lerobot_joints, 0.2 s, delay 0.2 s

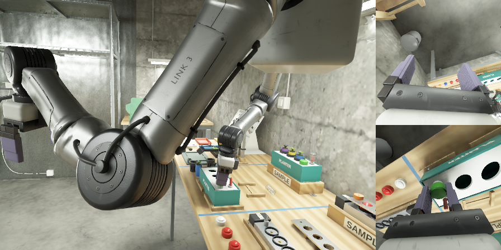R joints 15 51 -82 119 14 -69 -119, 213 -214 986, 14 1 -99, 32 -95 4, 33. L joints 21 21 -8 105 -151 115 22, 495 294 1194, 8 -7 -99, 10 -99 7, 94. Torso joints 683. Base. Camera -4 612 1345, 40 -90 -18, -91 -41 4
{"right_j1.pos": 14.7, "right_j2.pos": 50.5, "right_j3.pos": -82.0, "right_j4.pos": 118.9, "right_j5.pos": 13.7, "right_j6.pos": -69.4, "right_j7.pos": -119.0, "right_grip.pos": 35, "left_j1.pos": 20.7, "left_j2.pos": 21.1, "left_j3.pos": -7.9, "left_j4.pos": 104.5, "left_j5.pos": -150.8, "left_j6.pos": 115.2, "left_j7.pos": 21.7, "left_grip.pos": 100, "t1.pos": 682.8, "forward.pos": 0.0, "left.pos": 0.0, "turn_left.pos": 0.0}

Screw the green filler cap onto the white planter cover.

{"right_j1.pos": 17.7, "right_j2.pos": 49.4, "right_j3.pos": -81.9, "right_j4.pos": 116.4, "right_j5.pos": 24.9, "right_j6.pos": -70.9, "right_j7.pos": -123.4, "right_grip.pos": 0, "left_j1.pos": 20.7, "left_j2.pos": 21.1, "left_j3.pos": -7.9, "left_j4.pos": 104.6, "left_j5.pos": -150.8, "left_j6.pos": 115.2, "left_j7.pos": 21.7, "left_grip.pos": 100, "t1.pos": 682.8, "forward.pos": 0.0, "left.pos": -0.1, "turn_left.pos": 0.0}
